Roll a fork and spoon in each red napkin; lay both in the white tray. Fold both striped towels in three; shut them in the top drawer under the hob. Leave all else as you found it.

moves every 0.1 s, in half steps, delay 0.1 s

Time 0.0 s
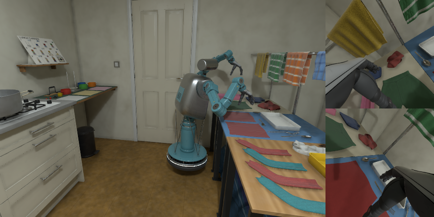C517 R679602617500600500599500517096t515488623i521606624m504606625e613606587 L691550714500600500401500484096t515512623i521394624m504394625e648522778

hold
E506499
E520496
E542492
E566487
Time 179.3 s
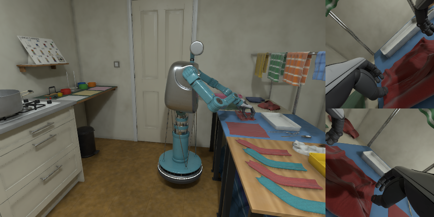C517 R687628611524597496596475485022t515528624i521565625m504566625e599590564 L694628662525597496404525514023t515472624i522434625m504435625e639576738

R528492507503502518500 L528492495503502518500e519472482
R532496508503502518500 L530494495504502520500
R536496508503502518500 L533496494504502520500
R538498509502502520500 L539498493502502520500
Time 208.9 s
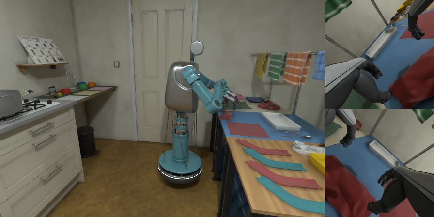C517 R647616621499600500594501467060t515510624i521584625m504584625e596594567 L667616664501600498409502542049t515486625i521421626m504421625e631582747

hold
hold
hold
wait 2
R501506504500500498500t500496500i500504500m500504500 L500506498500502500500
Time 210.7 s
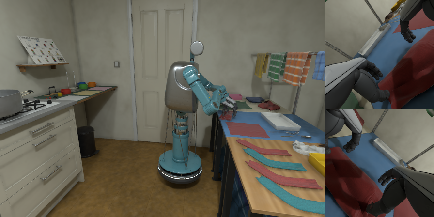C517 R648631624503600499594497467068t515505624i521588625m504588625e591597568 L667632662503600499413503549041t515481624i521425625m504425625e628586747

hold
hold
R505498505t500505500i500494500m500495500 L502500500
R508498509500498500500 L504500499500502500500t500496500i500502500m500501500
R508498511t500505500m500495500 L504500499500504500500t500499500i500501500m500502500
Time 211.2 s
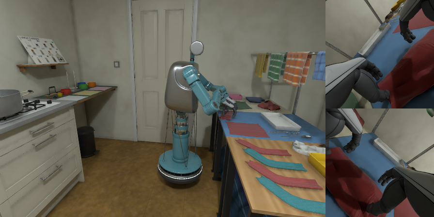C517 R649631625503600499594497467064t515507624i521585625m504586625e592597568 L667632662503600498413503549041t515481624i521425625m504425625e628587747

R508498511500498500500t500503500m500499500 L504500499500504500500t500498500i500501500m500501500
R508496511t500509500i500494500m500497500 Lt501492499i500506499m500503499
R508498511500498500500t500501500i500498500m500499500 L502500498500502500500t500500501i501500500m499500500
R505498507i500501500 L502500498t500494500i500504500m500502500
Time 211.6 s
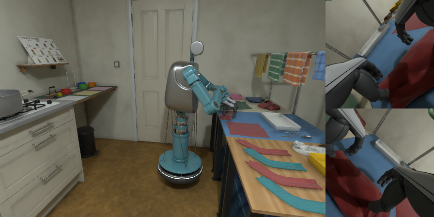C517 R650630627503600499595497468052t515514624i521580625m504582625e593597570 L668632662503600498414503551033t516476624i521428625m504427625e628586747

Lt499503501i500499501
Lt500497499i500502500m500501500
Lt500503500i500499500
hold
R500504500
R500506500 L500504500
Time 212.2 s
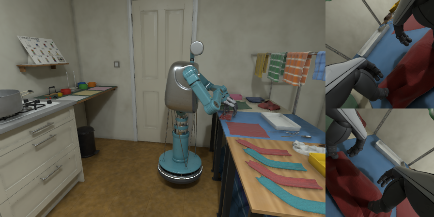C517 R651630628503600499595497469055t515512624i521582625m504582625e594597571 L668632662503600498414503551033t515476624i521429625m504428625e628586747

R500508500 L500506500
R500510498 L500508500
R500510498 L500506500
R500510500 L500506500
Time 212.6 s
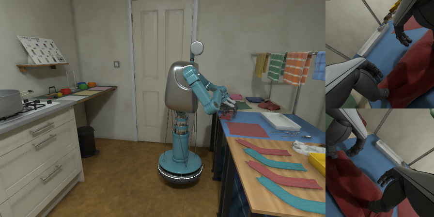C517 R651632628503600499595497469056t515512624i521582625m504582625e593598571 L668633662503600498414503551034t515478624i521428625m504428625e628586747

R500510500 L500506500
R500510500 L500506500
R500510500 L500504500
hold
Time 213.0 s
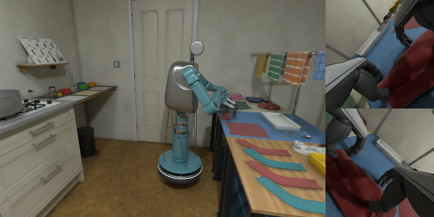C517 R651634628503600499595497469056t515511624i521582625m504582625e593598571 L668634662503600498414503551034t515478624i521428625m504428625e628587746

hold
hold
hold
Rt500505500i500495500m500495500 Lt500496500i500504500m500504500
hold
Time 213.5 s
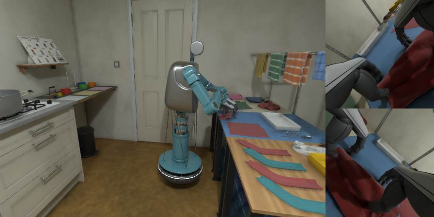C517 R651634628503600499595497469056t515511624i521582625m504582625e593598571 L668634662503600498414503551034t515478624i521428625m504428625e628587746

Rt500505500i500495500m500495500 Lt500496500i500504500m500504500
Rt500505500i500495500m500495500 Lt500496500i500504500m500504500
Ri500495500m500495500 Li500504500m500504500
Rt500504500i500495500m500495500 Lt500497500i500504500m500504500
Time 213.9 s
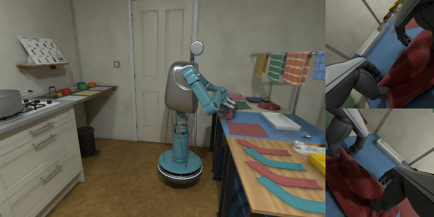C517 R651634628503600499595497469045t515516624i521576625m504575625e593598571 L668634662503600498414503551024t515473624i521433625m504433625e628587746

Rt500504500i500496500m500495500 Lt500496500i500504500m500504500
Rt500504500i500496500m500495500 L500502500i500504500m500504500
Rt500505500i500496500m500495500 Lt500496500i500505500m500504500
Rt500505500i500496500m500495500 Lt500495500i500506500m500504500
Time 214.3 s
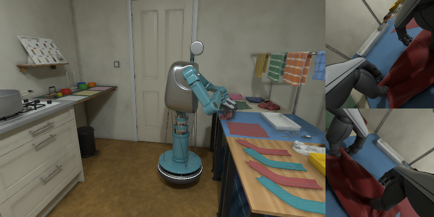C517 R651634628503600499595497469036t515519624i521571625m504569625e593598571 L668634662503600498414503551019t515471624i521436626m504438625e628587746

Rt500505500i500495500m500495500 Li500506500m500504501
Rt500506500i500495500m500495500 Lt500499499i500508499m500505500
Rt500506500i500495500m500495500 Lt500499499i500503499m500505500
Rt500506500i500494500m500495500 Lm500506500
